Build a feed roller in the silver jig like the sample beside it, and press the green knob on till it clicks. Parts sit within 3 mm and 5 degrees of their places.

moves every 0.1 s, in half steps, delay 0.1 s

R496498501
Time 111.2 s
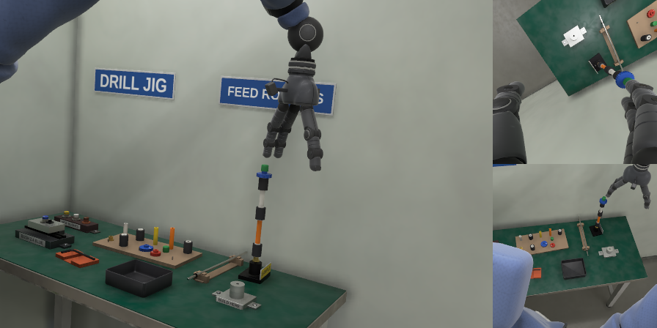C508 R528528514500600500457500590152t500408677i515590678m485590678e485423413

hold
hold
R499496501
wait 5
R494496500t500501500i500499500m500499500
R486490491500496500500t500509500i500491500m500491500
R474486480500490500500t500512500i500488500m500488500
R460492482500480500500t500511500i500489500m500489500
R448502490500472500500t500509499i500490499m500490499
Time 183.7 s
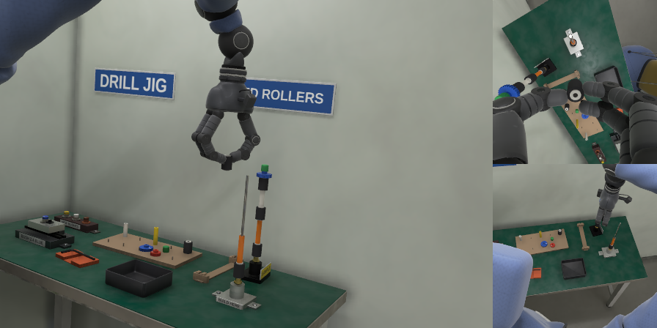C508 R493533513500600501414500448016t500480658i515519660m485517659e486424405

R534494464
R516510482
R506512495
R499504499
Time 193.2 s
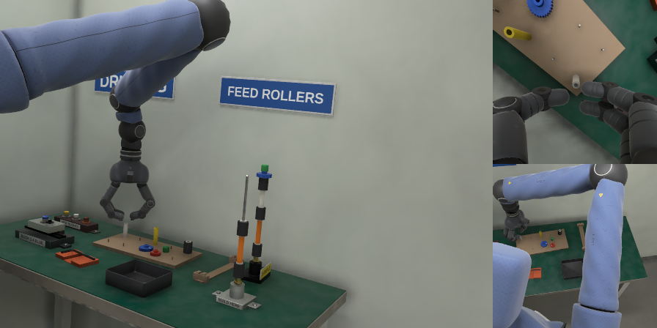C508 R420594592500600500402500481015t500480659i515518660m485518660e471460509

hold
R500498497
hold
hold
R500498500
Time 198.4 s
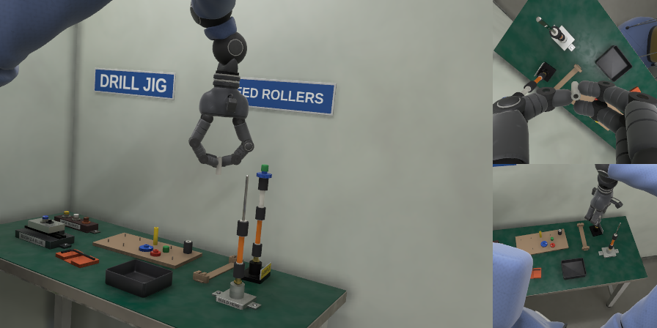C508 R490535516499600501402499481003t500486658i515513661m485509659e487425408

R557458438e487492441
R551472446e491498451
R536496462
R518512481
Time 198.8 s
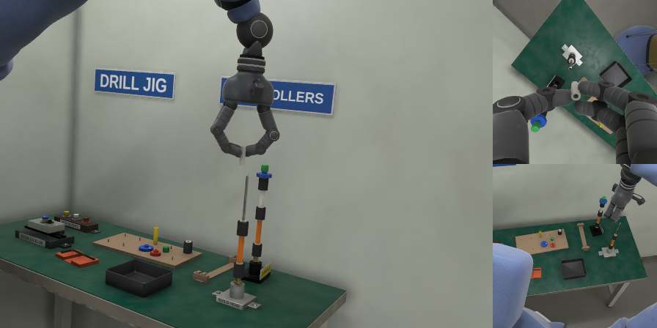C508 R502530504499600501402499481003t500486658i515513661m485509659e485424397

R505512493
R499504499
hold
R496498501
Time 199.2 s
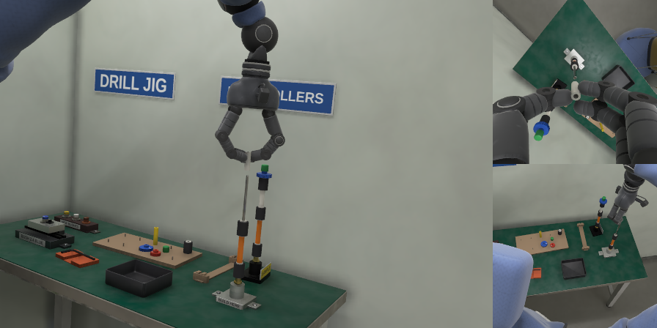C508 R503532503499600500402499481003t500486658i515513661m485509659e485425396

hold
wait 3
R496498501
R494498503
hold
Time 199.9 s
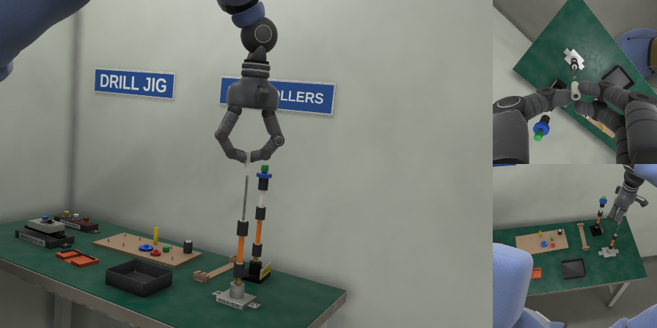C508 R503532503499600500402499481003t500486658i515513661m485509659e485425397

hold
hold
R499498499
R500500494
R500500492501500501500
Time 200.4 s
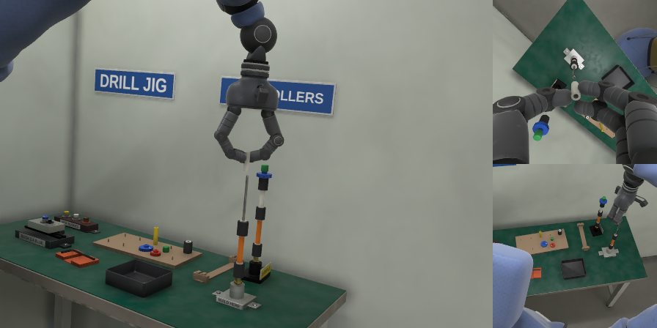C508 R503532503499600500402499481003t500486658i515513661m485509659e485425397

R500500492
R502502490500500503500
R500504494500500503500
R499506501
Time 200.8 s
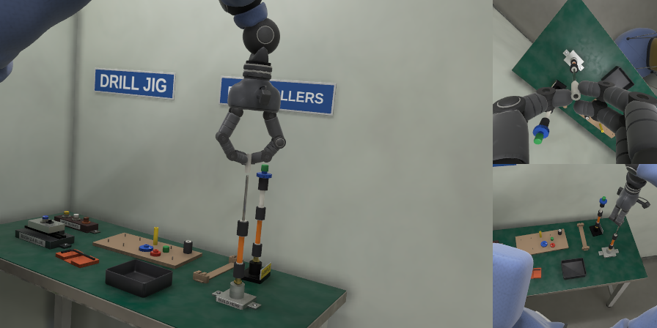C508 R503533501498600500402498481003t500486658i515513661m485509659e486427394

R496508504
R496508504
R496506501501500501500
R496506501504500504500
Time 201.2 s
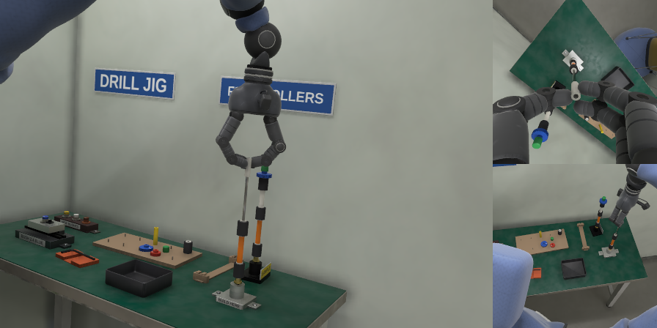C508 R503535501497600500402497481003t500486658i515513661m485509659e487428395

R496502501504500504500
hold
hold
R496522501
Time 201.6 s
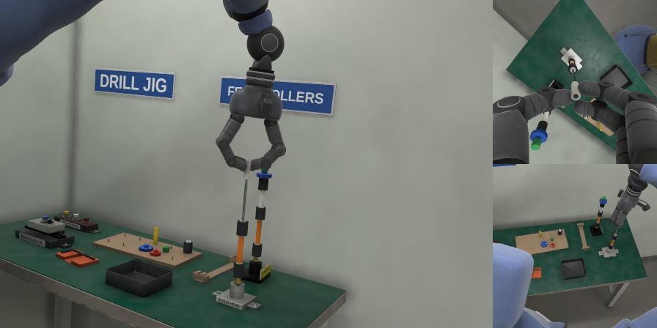C508 R503536501495600503402495481003t500486658i515513661m485509659e488430393

R497546500e517524504
R499560499499500499500e518526508
R499558501499500496500e519526512
R497556500499500496500e521526511
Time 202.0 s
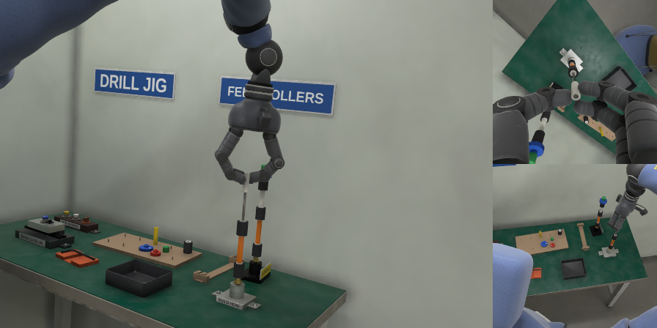C508 R503546501495600502402496481003t500486658i515513661m485509659e491435395

R497552500497500497500
R497542500
R496530501
R497514500
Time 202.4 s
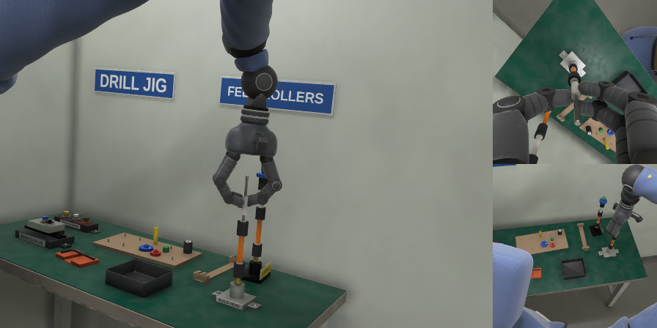C508 R503557501497600500402497481003t500486658i515513661m485509659e495439397

hold
hold
hold
Rt500502499
R497494503t500501500i500499500
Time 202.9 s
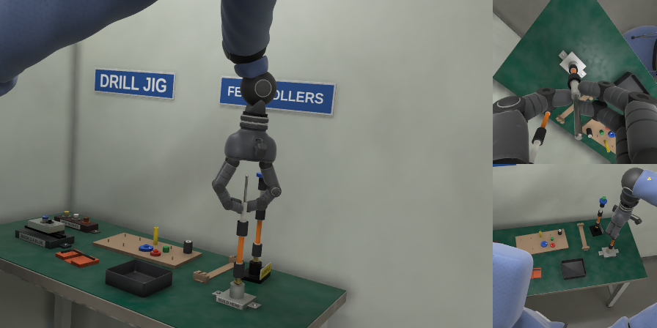C508 R503559501497600500402497481003t500486658i515513661m485509659e495439397

R497490503t500499500i500501500m500501500
R496484504
R493476519t500498500i500502500m500502500
R488474538501502499500t500497500i500503500m500504500
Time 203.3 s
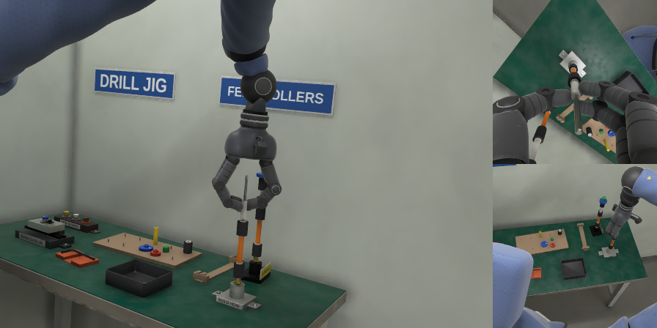C508 R503556502497600500402497481005t500485659i515514661m485510659e494438398

R476488554503508500500t500492500i500508500m500510501e504498534
R461506562507516502500t500491500i500508500m500512501e510512534
R449528565510524502500e521530529
R442544564511528503500i500503499e528544528
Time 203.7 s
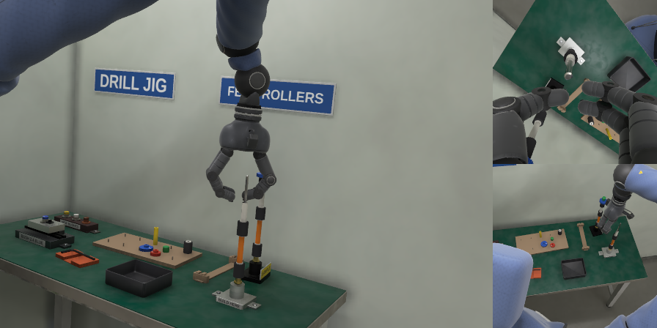C508 R497556514497600504401497490021t500477659i515522661m485520660e496439406

R441550569510528502500e529544544
R442552574507528499500m500501500e524538565
R446552578502524496500e515528594
R452552581495520494500e507522615
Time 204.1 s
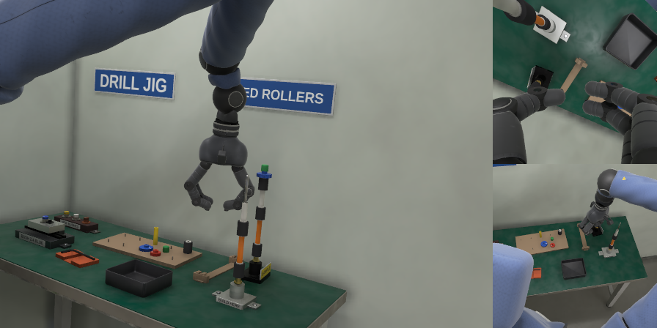C508 R487566527498600510400497508026t500475659i515523660m485523660e500445417

R457548587492516491500e496518633
R460548587491514490500e486518639
R463548587492518494500e483526634
R466548585493520498500e485538618
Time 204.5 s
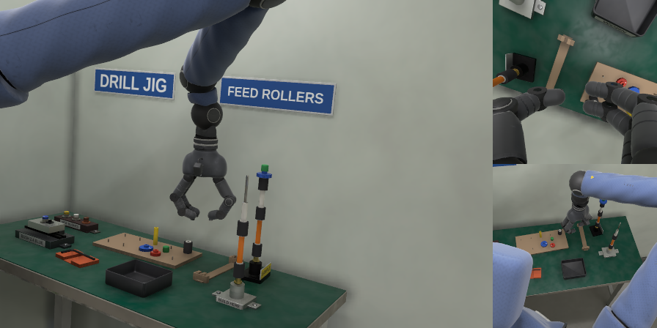C508 R477579548505600502403505523026t500475659i515523660m485523660e498450453

R469550582498522504500e494554595
R474554575502524509500e502564571
R482552549502518509500
R489544524501508504500
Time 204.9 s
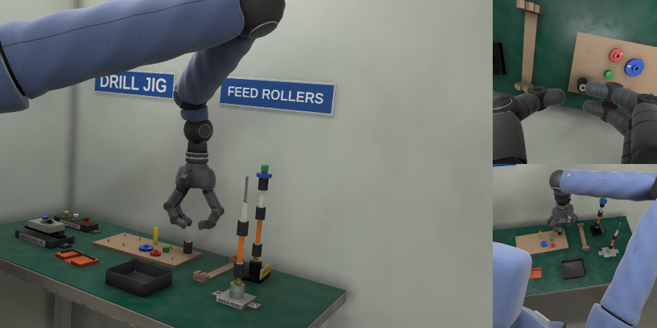C508 R472589563502600499407502537026t500475659i515523660m485523660e496458468

R495524507
hold
hold
hold
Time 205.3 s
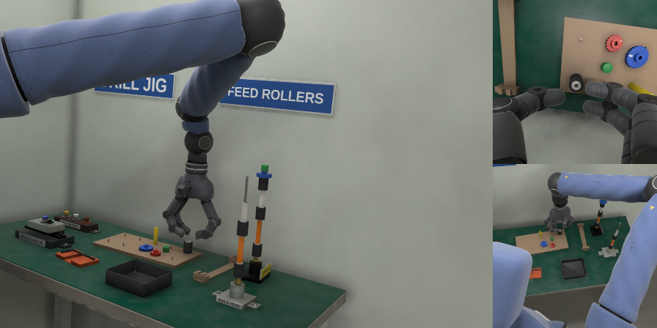C508 R470595567500600500409500541026t500475659i515523660m485523660e497464472

hold
hold
R500498500
hold
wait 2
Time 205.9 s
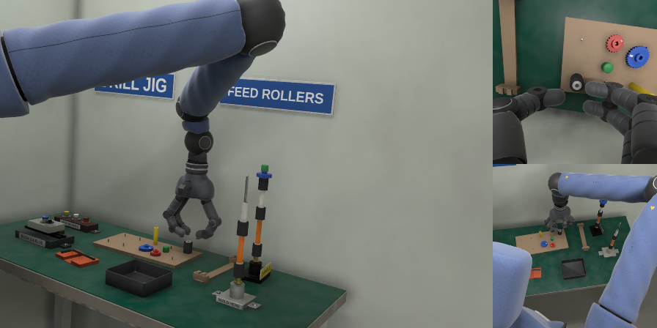C508 R471595566500600500409500541026t500475659i515523660m485523660e497464471

R496514498
R493528498t500501500
R494532500t500503499i500499499m500498499
R497526500t500502500i500498500m500498500
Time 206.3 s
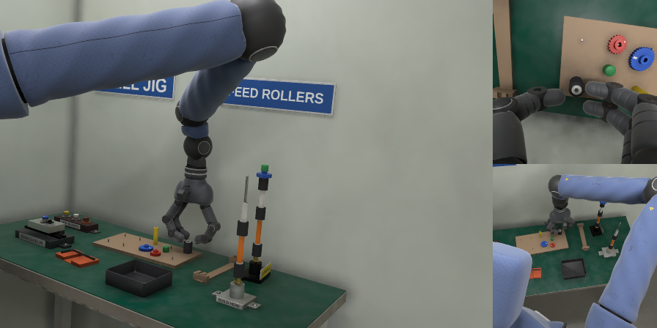C508 R470600566500600500409500541026t500475659i515523660m485523660e498466472

R497514500t500502500i500499500
Rt500502499i500498499m500498499
Rt500500501i500499500m500500501
R499498501t500503500i500496500m500496500
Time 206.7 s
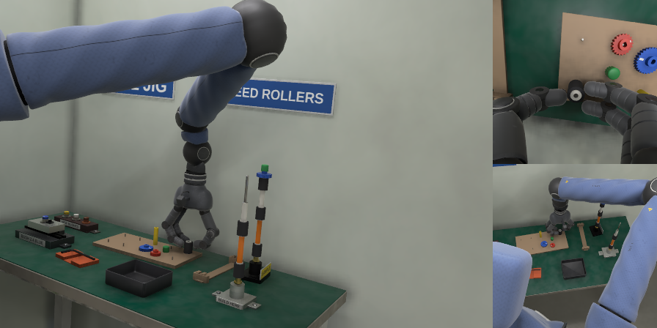C508 R470602566500600500409500541021t500478658i515521659m485521660e499469473

Rt500504501i500496501
Rt500504500i500496501m500496500
Rt500500499i500500499m500500499
Rt500501498i500499498m500500499
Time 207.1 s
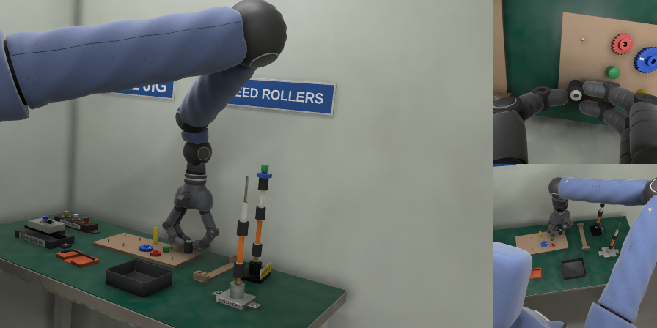C508 R470602566500600500409500541016t500480659i515520661m485517660e499469473

hold
Rt500503499i500497499m500498500
Rm500498500
hold
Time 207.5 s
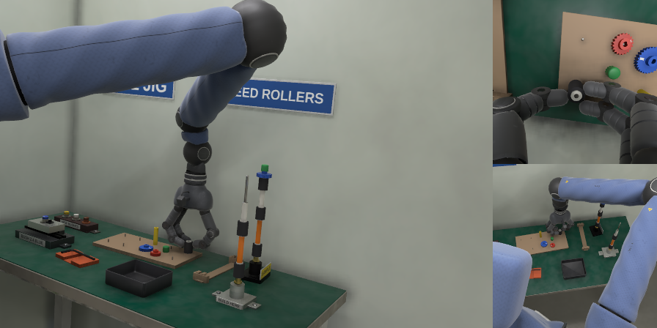C508 R470603566500600500409500541016t500480658i515520660m485517659e499469473

Ri500496499
hold
R497494500
R499476499e497486494
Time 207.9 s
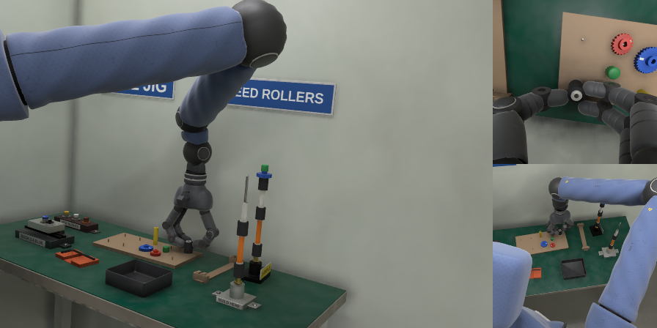C508 R470602566500600500409500541015t500480658i515520660m485516659e499469472

R500454494e497470484
R508432479501500501500e501458462
R513420461e503452444
R520416447
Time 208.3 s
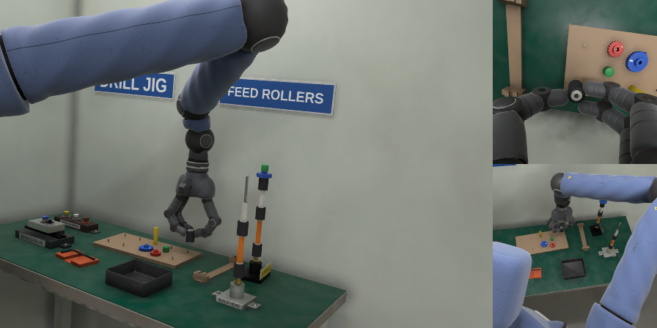C508 R472589561500600501409499541015t500480658i515520660m485516659e498459464

R524420440
R526422439
R526424439499498501500e497454425
R530424438497498500500
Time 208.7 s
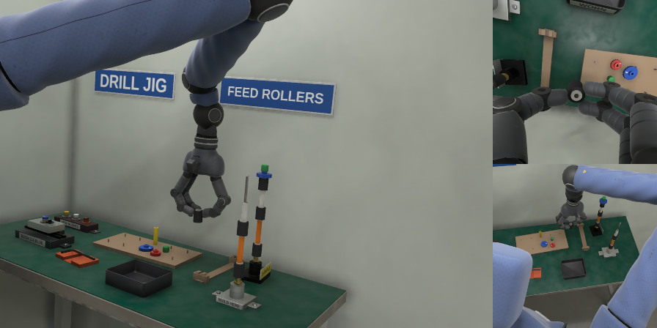C508 R478572548499600501408499540015t500480658i515520660m485516659e499449446

R533426435
R534428437496500501500
R536428435e485460433
R537428437496498498500
